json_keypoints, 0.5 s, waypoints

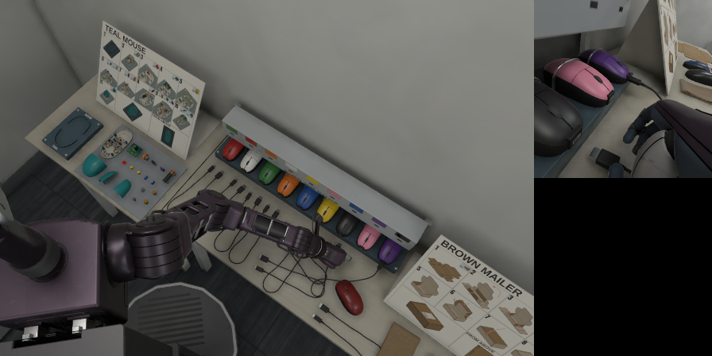R 147 -609 19, 30 -27 -91, -67 -75 0, 15, tips 14 20 91, 14 58 91, 6 37 63, -8 34 55, -18 33 50. Base. Camera -182 -317 1293, 43 -8 -90, -15 -99 2
{"arm": {"points": [111.1, -576.3, 128.4, 159.0, -595.9, 18.7, 135.7, -622.1, 18.8], "thumb": [14.2, 20.2, 90.6], "index": [14.2, 58.5, 91.3], "middle": [5.6, 37.0, 62.7], "ring": [-7.9, 33.9, 55.1], "little": [-17.7, 33.2, 49.8]}, "base": [0.0, 0.0, 0.000]}

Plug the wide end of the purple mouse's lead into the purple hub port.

{"arm": {"points": [114.8, -578.6, 105.8, 162.9, -598.0, -3.9, 139.3, -624.5, -3.8], "thumb": [14.3, 20.2, 90.6], "index": [14.5, 58.3, 91.6], "middle": [5.7, 37.0, 62.8], "ring": [-8.0, 34.1, 55.1], "little": [-17.1, 32.8, 49.2]}}
